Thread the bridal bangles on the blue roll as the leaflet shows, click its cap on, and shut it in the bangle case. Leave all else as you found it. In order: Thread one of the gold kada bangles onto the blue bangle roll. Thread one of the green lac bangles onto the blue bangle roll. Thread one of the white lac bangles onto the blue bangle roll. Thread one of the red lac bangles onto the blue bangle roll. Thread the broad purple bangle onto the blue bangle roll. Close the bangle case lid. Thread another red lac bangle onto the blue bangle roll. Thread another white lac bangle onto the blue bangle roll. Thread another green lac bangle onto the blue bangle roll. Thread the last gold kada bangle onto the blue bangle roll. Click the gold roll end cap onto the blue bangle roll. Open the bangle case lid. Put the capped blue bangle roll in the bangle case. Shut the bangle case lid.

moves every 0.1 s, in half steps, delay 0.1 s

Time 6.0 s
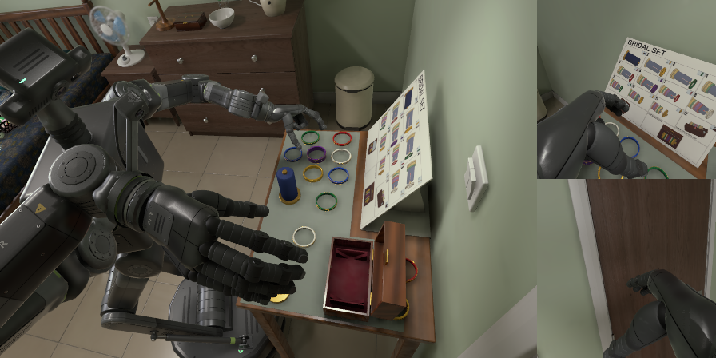C550 R485580296583556509538457418096t515488623i521606624m504606625r487607622l472604602e386579254 L497680435548571449424506435084t515503625i523404626m506403625r490460566l479461560e403665499

L493608526504506500500
L496610518502506501500
L499606509502504501500
L500598504503504499500e486530484
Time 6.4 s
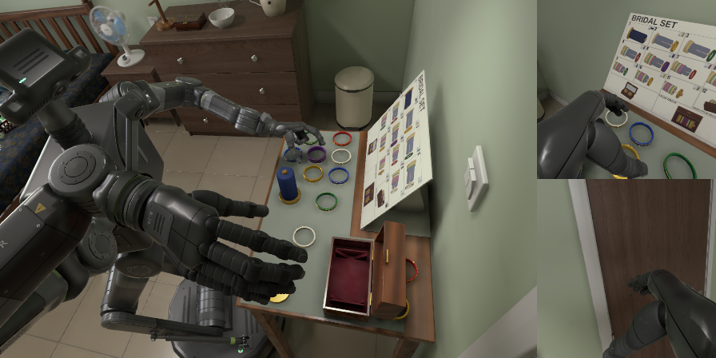C550 R485580296583556509538457418096t515488623i521606624m504606625r487607622l472604602e386579254 L495702439546573449421507439084t515503625i523404626m506403625r490460566l479461560e394668500

L500578500503504499500e492524486
L502552501
R502498501 L502528501
hold
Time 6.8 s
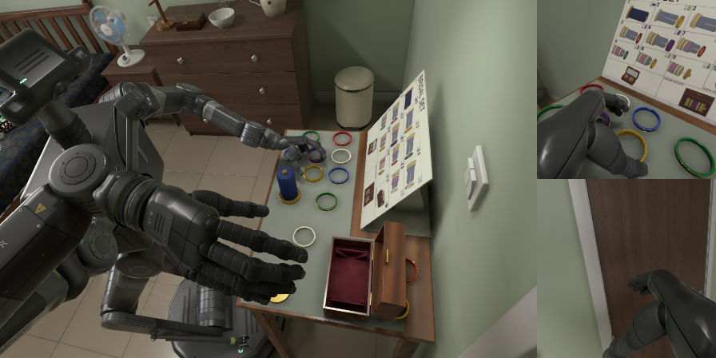C550 R485580296583556509538457418096t515488623i521606624m504606625r487607622l472604602e386579254 L495716439545573449420508441084t515503625i523404626m506403625r490460566l479461560e392673497

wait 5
L502498501
hold
L502498501
hold
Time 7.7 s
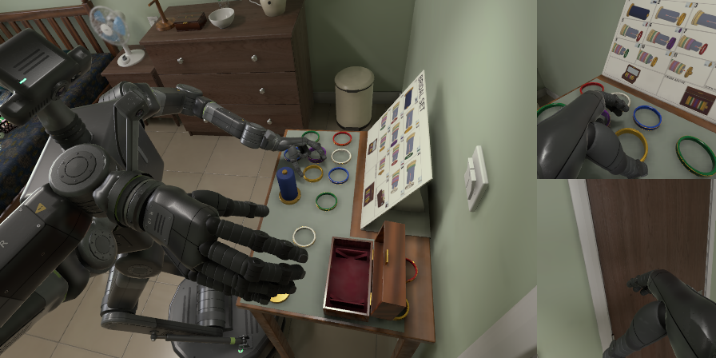C550 R485580296583556509538457418096t515488623i521606624m504606625r487607622l472604602e386579254 L495717439545573449420508441084t515503625i523404626m506403625r490460566l479461560e391674497

hold
L503514499
L504530498
L502540497
L501538498
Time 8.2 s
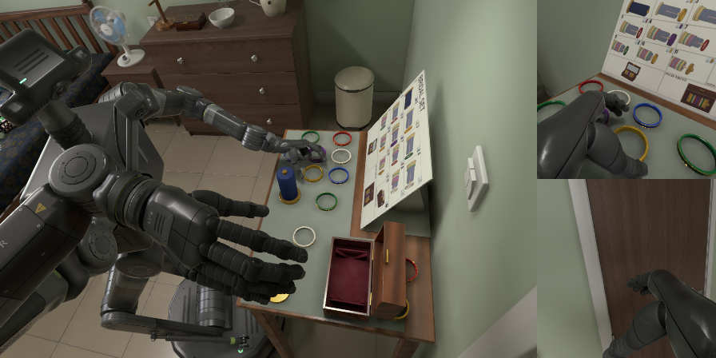C550 R485580296583556509538457418096t515488623i521606624m504606625r487607622l472604602e386579254 L496720439545573449420508441084t515503625i523404626m506403625r490460566l479461560e391675496

L500524500
L502510501
hold
hold
